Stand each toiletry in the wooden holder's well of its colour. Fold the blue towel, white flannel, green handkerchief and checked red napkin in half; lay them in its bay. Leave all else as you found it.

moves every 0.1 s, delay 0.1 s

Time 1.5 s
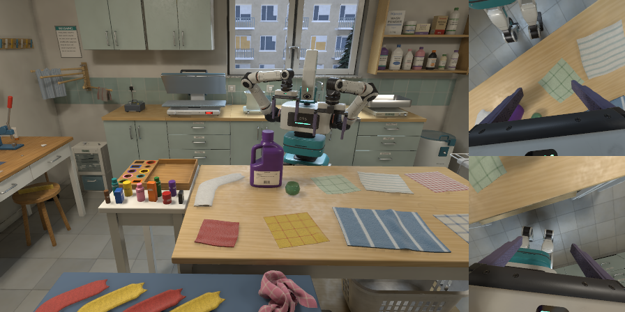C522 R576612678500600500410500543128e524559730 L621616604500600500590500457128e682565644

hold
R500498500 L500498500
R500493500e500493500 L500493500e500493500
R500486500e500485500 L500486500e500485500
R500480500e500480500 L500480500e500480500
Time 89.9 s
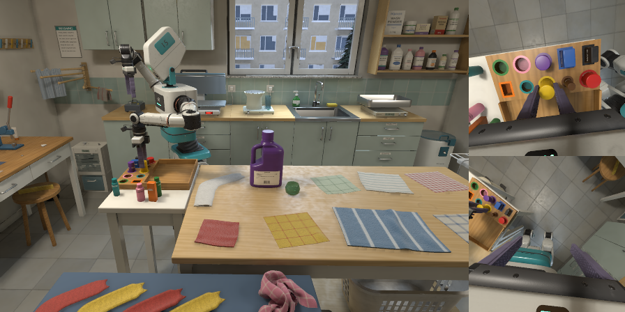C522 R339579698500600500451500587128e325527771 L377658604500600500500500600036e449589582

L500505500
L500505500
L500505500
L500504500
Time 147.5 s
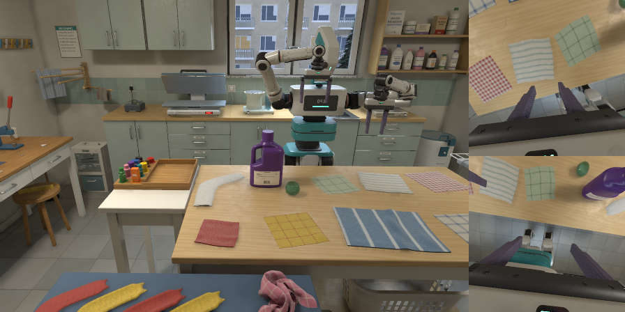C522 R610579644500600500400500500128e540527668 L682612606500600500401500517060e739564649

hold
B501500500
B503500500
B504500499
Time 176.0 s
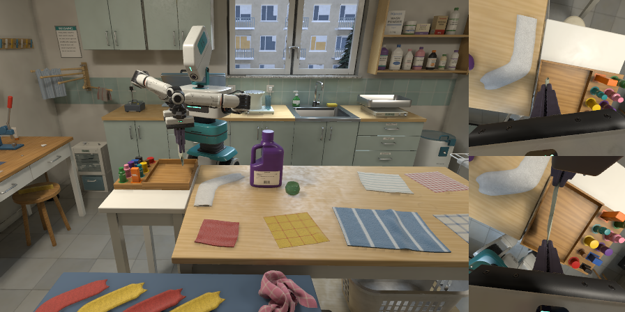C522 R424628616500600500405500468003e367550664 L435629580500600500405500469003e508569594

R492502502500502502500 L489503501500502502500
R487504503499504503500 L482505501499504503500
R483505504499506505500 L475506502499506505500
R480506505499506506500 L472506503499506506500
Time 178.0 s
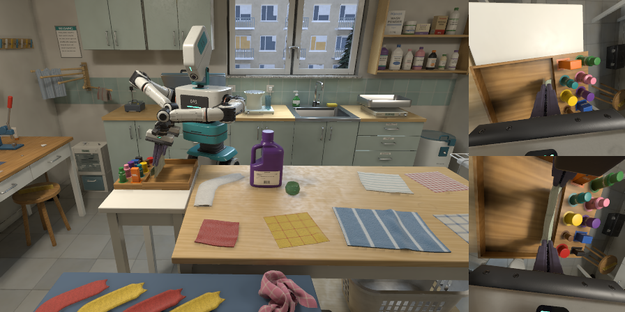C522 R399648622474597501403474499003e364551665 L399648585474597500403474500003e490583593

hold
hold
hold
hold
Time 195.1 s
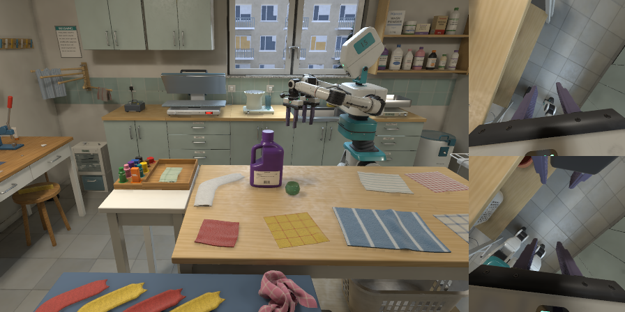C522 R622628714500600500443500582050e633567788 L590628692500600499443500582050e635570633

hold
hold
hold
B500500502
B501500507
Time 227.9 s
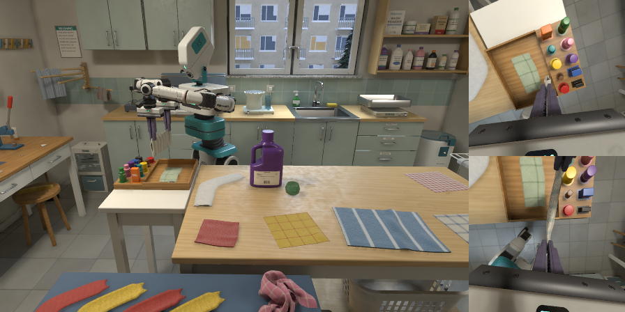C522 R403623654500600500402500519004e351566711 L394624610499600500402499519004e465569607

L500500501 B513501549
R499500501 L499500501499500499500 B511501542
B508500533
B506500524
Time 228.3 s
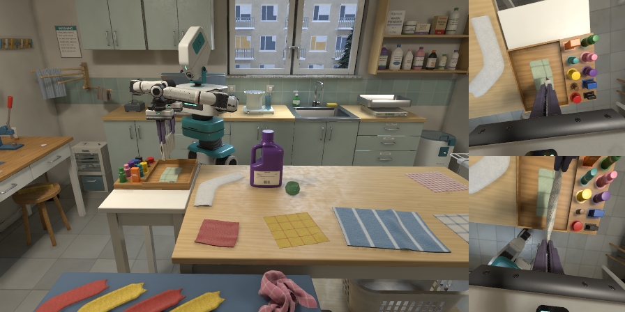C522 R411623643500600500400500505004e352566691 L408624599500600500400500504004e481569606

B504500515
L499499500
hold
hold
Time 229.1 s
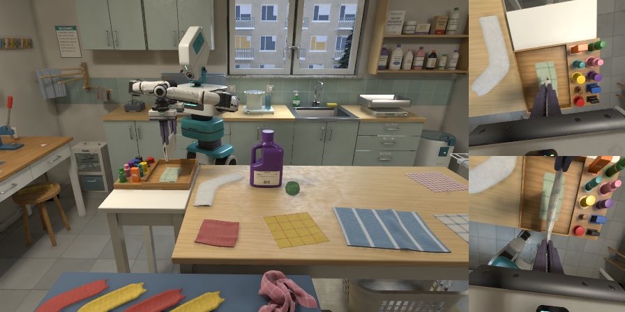C522 R413623641500600500400500501004e353566685 L412624596500600499400500501004e485569606

hold
hold
hold
hold
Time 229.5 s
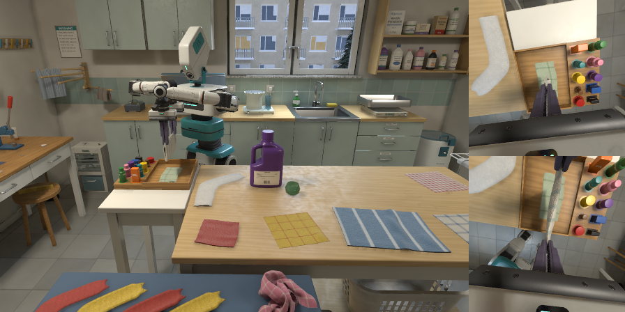C522 R413623641500600500400500501004e352566685 L412624596500600500400500501004e485569606

hold
hold
hold
hold
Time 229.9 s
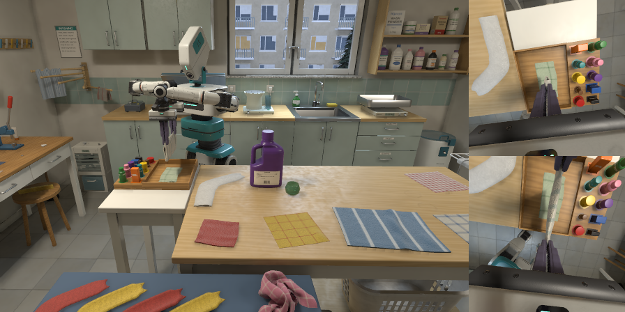C522 R413623641500600500400500501004e352566685 L412624596500600500400500501004e485569606

hold
hold
hold
R503501498500500499500 L503501498500500499500
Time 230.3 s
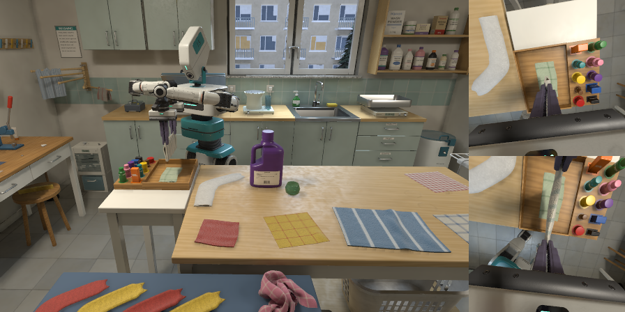C522 R413623641500600500400500501004e352566685 L412624596500600500400500501004e485569606

R507503496500500498500 L507503496500500498500
R512505493500499496500 L512505493500499496500
R515507490500499494500 L515507490500499494500
R517508489500499494500 L517508489500500493500
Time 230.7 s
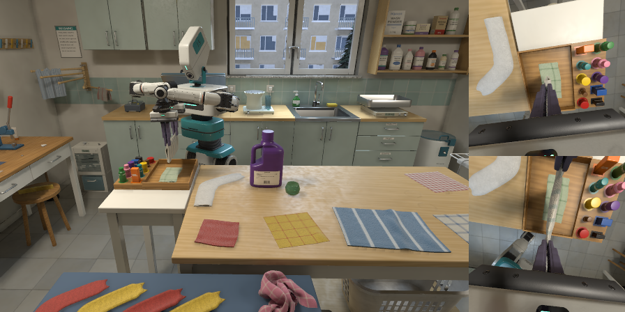C522 R417625639504600500400504500004e354567683 L416625594505600500400505500004e486569606

R518508489499500493500 L518508489499500493500
R518507488499500493500 L519508488499499493500
R518508488500499493500 L519508488500499493500e504497501
R518509489500499493500 L518509489500500493500e503493502
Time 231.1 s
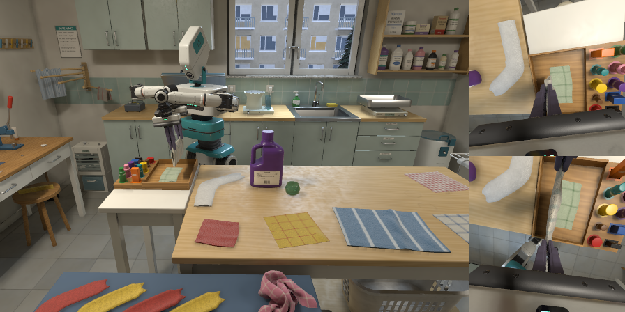C522 R425628633514599500401514500004e356572680 L424629589515599499401515500004e486571606

R517510490499500493500 L517509489499500493500
R515511490499500493500 L515510490499500493500
R513513491500500494500 L514513492500500494500
R512514493500500494500 L512515492500500494500
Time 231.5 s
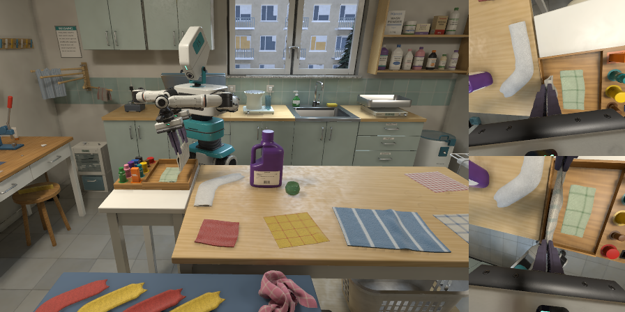C522 R432633629524597500403524499004e359577678 L431633584525597499403525500004e486570606

R510515494499500494500 L511515493500500494500
R508514495499500495500 L508514496500500495500
R506512496500500496500 L506512496499500496500
R504510498500500497500 L504510497499500497500
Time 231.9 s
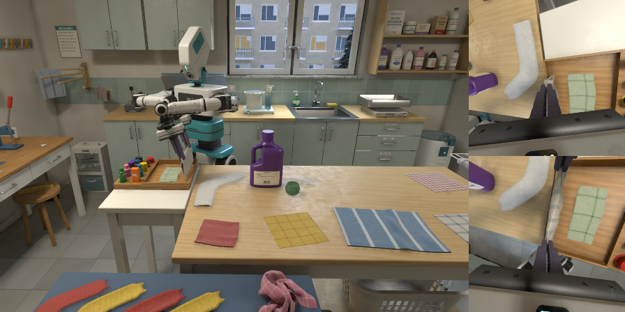C522 R436640626531595500405531499004e360583677 L436640582532595499405532500004e485573605

R502507499500500497500 L502507499500500498500
R501503500
hold
L500500500
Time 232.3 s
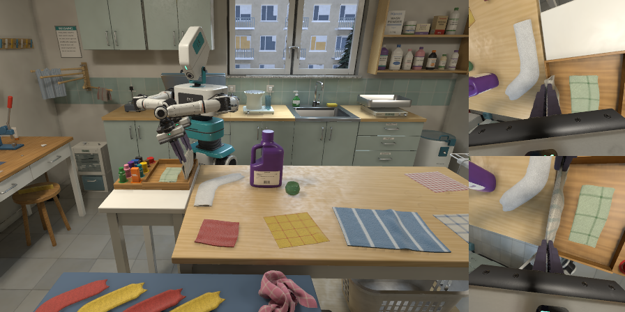C522 R437642626534594500406534499004e359586677 L436642581535594499406535500004e484574605

hold
hold
hold
hold
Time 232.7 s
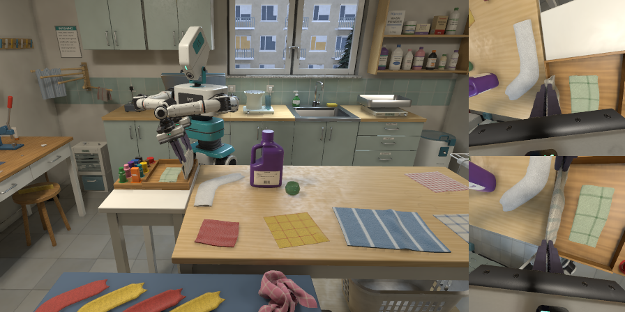C522 R437642626534594500406534499004e359586677 L436642581534594499406534500004e484574605

hold
hold
hold
hold
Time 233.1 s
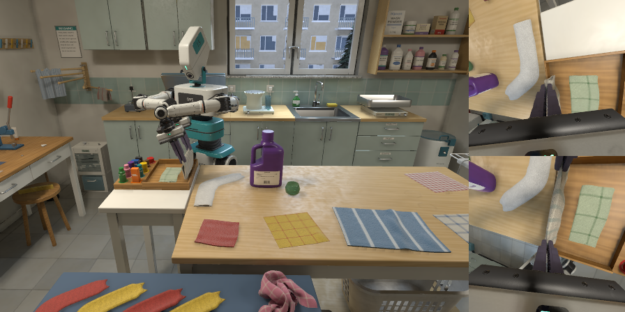C522 R437642626534594500406534499004e359586677 L436642581534594499406534500004e484574605

hold
hold
hold
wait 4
R499504500 L499504500
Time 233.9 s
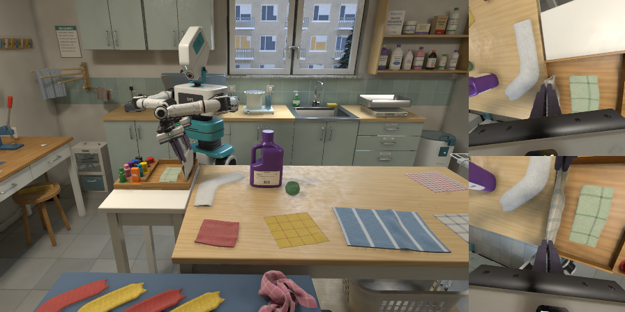C522 R437642626534594500406534499004e359586677 L436642581534594499406534500004e484574605

R498508500 L498508500
R497510500 L497510500
R496511500 L496510500
R494511500 L494511500
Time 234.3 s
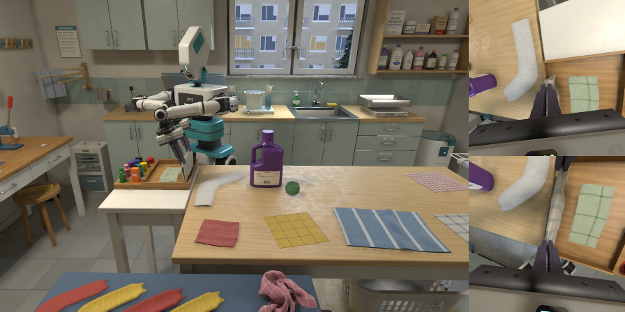C522 R436645626534594500406534499004e359588677 L435645581534594499406534500004e483575605

R493510500 L493510500
R492509500 L492509500
R491508500 L491509500
R490508500 L490509500
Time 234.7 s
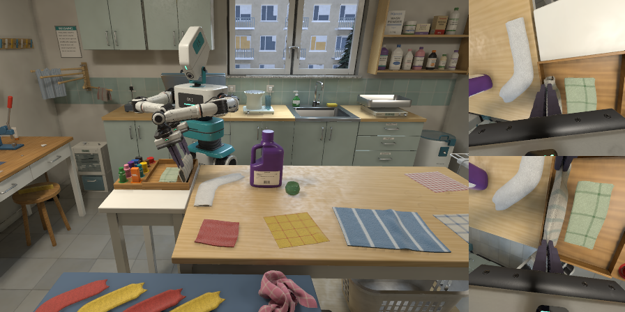C522 R433650626534594500406534499004e357590678 L432650581534594499406534499004e480578605

R490508500 L490508500
R491509500 L490508500
R490509500 L491509500
R490508500 L490509500
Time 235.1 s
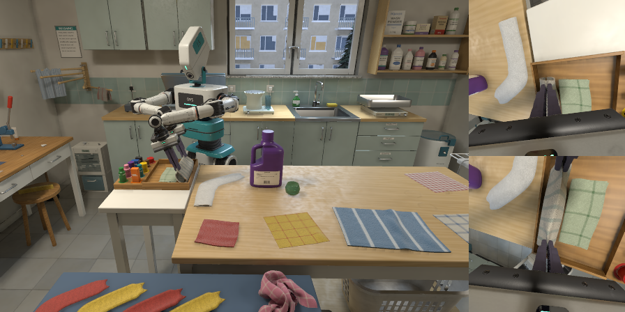C522 R429653626534594500406534499004e354592680 L428653581535594499406535499004e475580606

R490508500 L490508500
R490509501 L490508500
R491508501 L491508500
R491508500 L490508500
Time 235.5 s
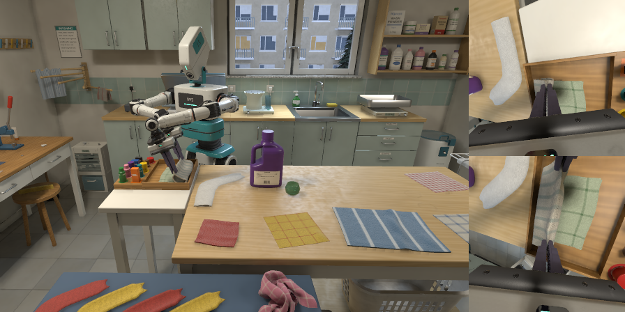C522 R424657626534594500406534499004e351595682 L424657581535594499406535500004e470583608

R490509500 L490508500
R490508500 L490509500
R490507500 L490508500
R490508500 L490507500
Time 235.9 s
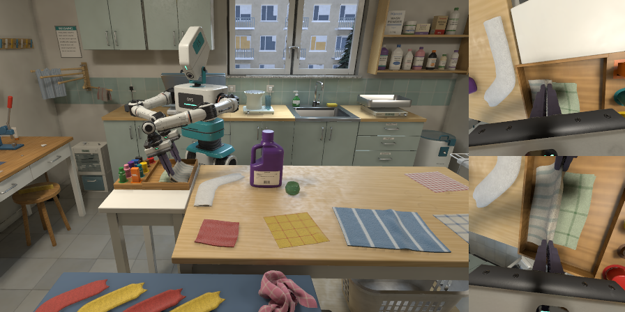C522 R420661626534594500406534499004e349597684 L419661581535594499406535499004e465585609

R489508500 L490507500
R489507500 L489507500
R489506500 L489506500
R491504500 L491505500
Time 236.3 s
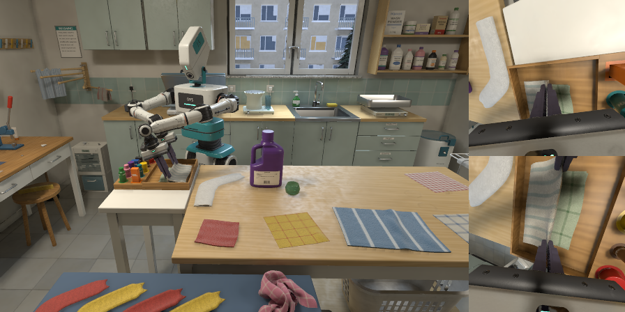C522 R415664626534594500406534499004e347598686 L415664581535594499406535500004e459588612

R494503500 L494504500
L497502500
L499500500
hold
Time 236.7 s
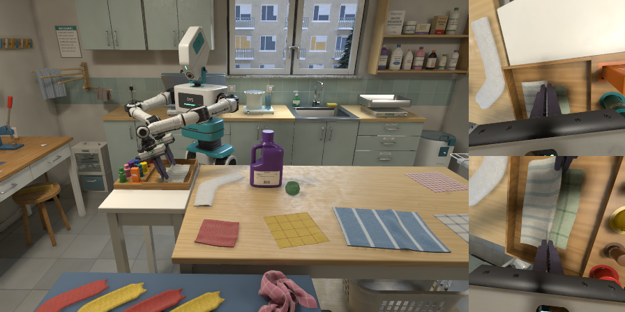C522 R412666626534594500406534499004e345599687 L412666581535594499406535499004e455590614

hold
R499499500500500500516 L500499500500500500516
L499499500
R499499500 L499498500
R500498500
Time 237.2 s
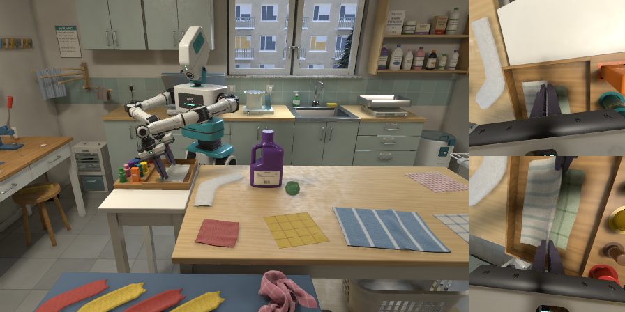C522 R412665626534594500406534499017e345599687 L411666581534594499406534500011e455589614

hold
hold
L500500500
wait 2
R497497500500500501500 L498496500500500502500
R494493500500500503500 L495492500500500503500
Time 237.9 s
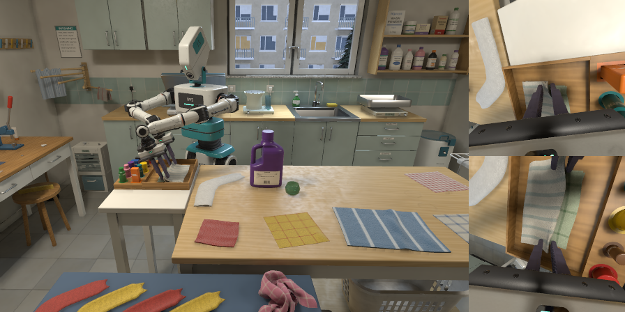C522 R412665626534594500406534499020e345599687 L411665581535594499406535500020e455589615

R492487500500500505500 L493487500500500505500
R492482501500500507500 L491483500500500506500
R493479500500500508500 L493479500500500507500
R494478501500500508500 L495477500501500508500
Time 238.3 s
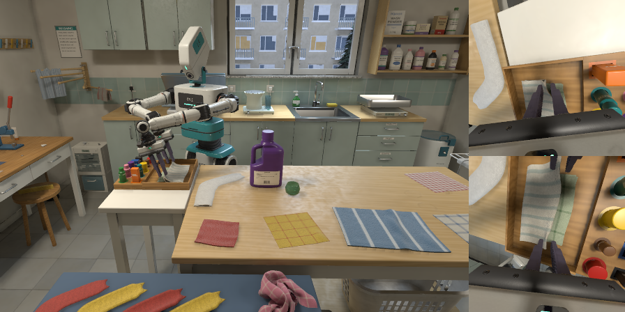C522 R409659626527596500404527499020e345594686 L408660581528596499404528500020e458586613

R497477501500500508500 L497476499501500509500
R499476500501500508500 L498477501500500509500
R500476500501501507500 L499477501500500507500
R502477501500502506504 L499476501501502506504
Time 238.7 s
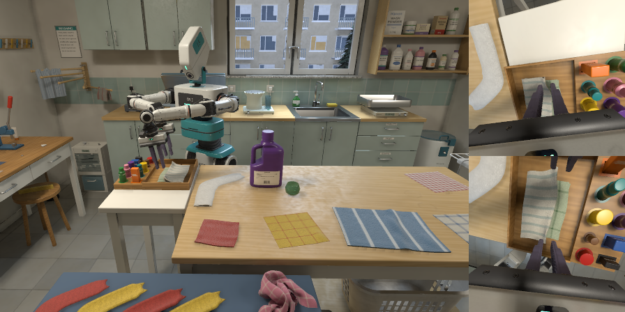C522 R407649626515599500401515500020e348585684 L407649581515599499401515500020e467580609

R503477502500502505500e509480496 L498476502501503505500
R504476503501502505513e510479497 L499476502501503504512
R504477502501503505500 L500477502500502504500
R504478502500503504508 L500478502500502504509
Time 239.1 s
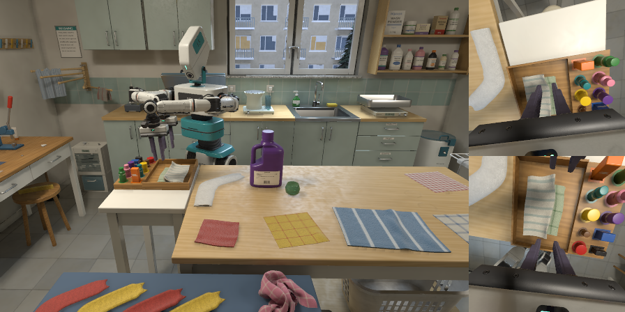C522 R408638627507600500400507503033e353576682 L406639582507600499400507503032e472575608

R503480501500503503500 L500481502501503503500
R503484502500502503509 L500484502501502503509
R502489501 L499488501500501502500
R501493500501501501500 L500493501500501501500
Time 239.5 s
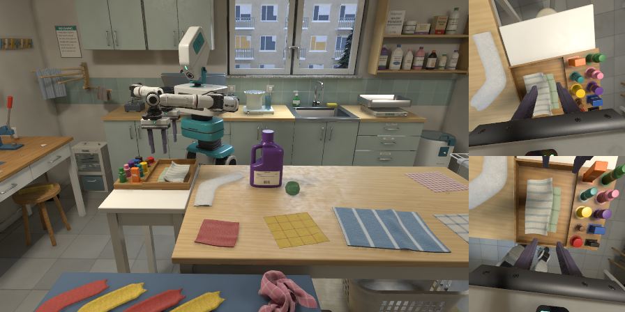C522 R410630628501600500400501507050e357570681 L406630583501600500400501507050e476571608

R500496500 L500497501
L500499500
hold
hold
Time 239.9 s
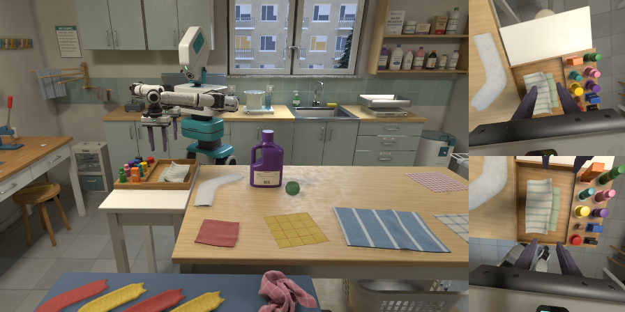C522 R410628628500600501400500508050e358569680 L406628583500600500400500508050e476571608

R501505500499499500496 L502504499500500500496
R503510500499499500488 L504509498500499500492
R505515499500499500500 L508516498
R507521499500499500478 L510521497500499500492
